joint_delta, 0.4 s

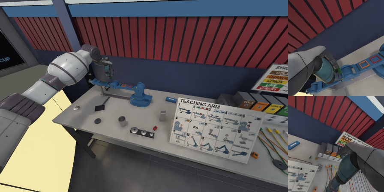R joints 95 105 -55 120 76 -80 48, 490 -620 1255, 0 0 -100, 86 -50 0, 119, tips 21 -14 152, 30 130 154, 6 130 154. L joints 90 41 -52 72 58 -72 15, 929 339 1089, -1 0 -100, -99 13 1, 15, tips 21 -40 153, 30 -75 155, 6 -77 154. Torso joints 500. Base. Head 3 39. Camera 188 5 1480, 78 4 -63, 5 -100 0

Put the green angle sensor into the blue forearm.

R500501500500501500499500t500500500i500500500m500500500 L496501513396554554358485t502487496i500510497m500502499 B500500500
